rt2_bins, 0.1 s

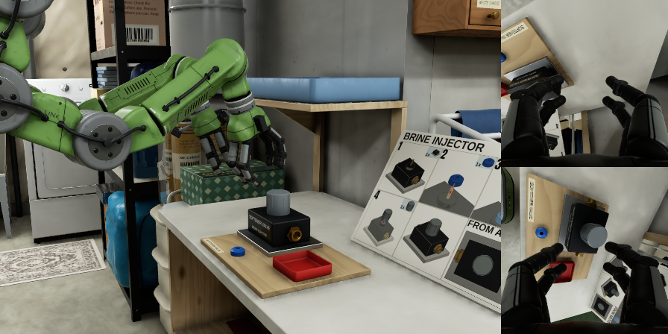R 551 -60 193, 36 11 -92, 88 29 38, 62, tips 18 -39 146, 18 39 147, -18 39 147, -18 -39 147. L 539 152 175, 39 -4 -92, 34 94 10, 62, tips 18 39 147, 18 -39 147, -18 -39 147, -18 39 147. Base. Camera 108 -1000 403, 40 90 -19, 91 -40 -1

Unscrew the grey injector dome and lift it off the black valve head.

0 131 130 127 127 129 130 130 128 128 128 128 128 128 128 128 128 128 128 128 128 128 129 145 129 90 130 128 128 128 128 128 128 128 128 128 128 128 128 128 128 128
